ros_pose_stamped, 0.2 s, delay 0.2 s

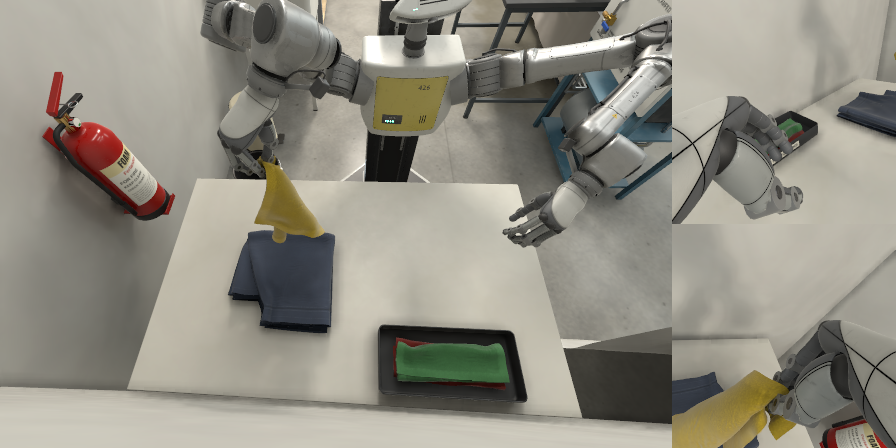R 612 -347 457, 2 -3 -100, 69 -72 4, 0, tips 16 37 135, 26 53 135, 6 55 136, -11 52 132. L 600 215 240, -5 -51 -86, -90 40 -18, 40, tips 14 -23 134, 25 -79 135, 7 -79 135, -11 -79 131. Base. Camera 984 -165 919, -48 -6 -87, -5 100 -4
right_pose: {position: {x: 0.6116, y: -0.3467, z: 0.4566}, orientation: {x: 0.928, y: 0.372, z: 0.006, w: 0.017}}
right_gripper: {position: 0.0005}
right_thumb: {thumb_x: 0.0162, thumb_y: 0.0370, thumb_z: 0.1350}
right_index: {index_x: 0.0258, index_y: 0.0528, index_z: 0.1353}
right_middle: {middle_x: 0.0058, middle_y: 0.0546, middle_z: 0.1361}
right_ring: {ring_x: -0.0113, ring_y: 0.0517, ring_z: 0.1317}
left_pose: {position: {x: 0.6001, y: 0.2148, z: 0.2404}, orientation: {x: 0.504, y: -0.822, z: 0.210, w: 0.160}}
left_gripper: {position: 0.0398}
left_thumb: {thumb_x: 0.0140, thumb_y: -0.0226, thumb_z: 0.1340}
left_index: {index_x: 0.0246, index_y: -0.0786, index_z: 0.1353}
left_middle: {middle_x: 0.0066, middle_y: -0.0787, middle_z: 0.1349}
left_ring: {ring_x: -0.0112, ring_y: -0.0791, ring_z: 0.1313}
base: {forward: 0.0000, left: 0.0000, turn_left: 0.000}

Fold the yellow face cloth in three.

right_pose: {position: {x: 0.6098, y: -0.2837, z: 0.4565}, orientation: {x: 0.922, y: 0.388, z: 0.007, w: 0.012}}
right_gripper: {position: 0.0000}
right_thumb: {thumb_x: 0.0203, thumb_y: 0.0722, thumb_z: 0.1199}
right_index: {index_x: 0.0195, index_y: 0.0341, index_z: 0.1264}
right_middle: {middle_x: 0.0055, middle_y: 0.0433, middle_z: 0.1302}
right_ring: {ring_x: -0.0113, ring_y: 0.0516, ring_z: 0.1317}
left_pose: {position: {x: 0.6014, y: 0.2063, z: 0.2454}, orientation: {x: 0.541, y: -0.778, z: 0.248, w: 0.202}}
left_thumb: {thumb_x: 0.0143, thumb_y: -0.0223, thumb_z: 0.1340}
left_middle: {middle_x: 0.0065, middle_y: -0.0787, middle_z: 0.1349}
base: {forward: 0.0001, left: 0.0000, turn_left: 0.000}
